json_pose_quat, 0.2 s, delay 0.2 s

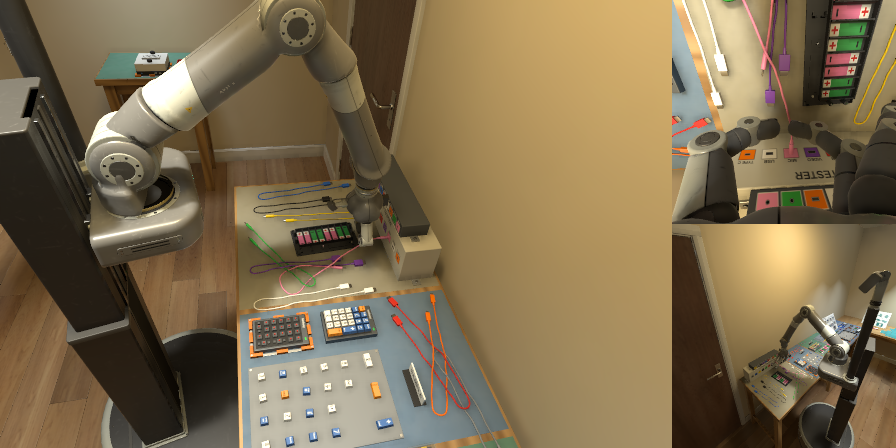R 588 -9 906, 6 6 -100, 22 97 7, 9, tips 0 -17 158, 30 124 158, 0 15 160, -30 124 157. Base. Camera 150 -727 1716, 33 66 -68, 92 -39 7
{"arm": {"position": [0.588, -0.009, 0.906], "rotation": [0.024, 0.114, 0.993, 0.033], "gripper": 0.009, "thumb": [0.000, -0.017, 0.158], "index": [0.030, 0.124, 0.158], "middle": [0.000, 0.015, 0.160], "ring": [-0.030, 0.124, 0.157]}, "base": [0.000, 0.000, 0.000]}

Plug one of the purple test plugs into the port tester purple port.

{"arm": {"position": [0.566, -0.026, 0.903], "rotation": [0.015, 0.163, 0.983, 0.077], "gripper": 0.010, "thumb": [0.000, -0.018, 0.158], "index": [0.030, 0.125, 0.157], "ring": [-0.030, 0.125, 0.157]}}
